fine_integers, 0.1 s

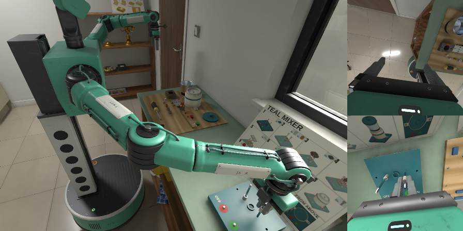R 573 -774 86, 0 0 -100, 0 -100 0, 13. L 553 457 313, 0 0 -100, 0 -100 0, 110. Base. Camera 183 -943 647, 30 77 -57, 94 -35 3
57278,-77350,8584,-31374,-42,-19,1300,55321,45716,31340,31411,-1,-29,11000,0,0,0

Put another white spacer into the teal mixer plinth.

57273,-77401,6341,-31388,-45,-46,987,55324,45706,31339,31406,-1,-14,11000,3,-5,2
